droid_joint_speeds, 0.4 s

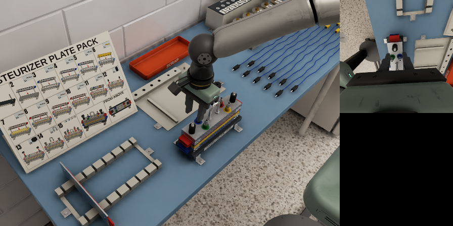R joints -23 28 17 93 -10 59 -47, 480 312 1043, 1 0 -100, 100 0 1, 34. Torso joints 548. Base. Camera 95 825 1724, 47 -50 -73, -70 -71 4

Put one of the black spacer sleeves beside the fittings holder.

[-0.04, 0.04, 0.00, 0.03, -0.02, -0.07, 0.06, 0.69, 0.000, 0.000, 0.000, 0.000]
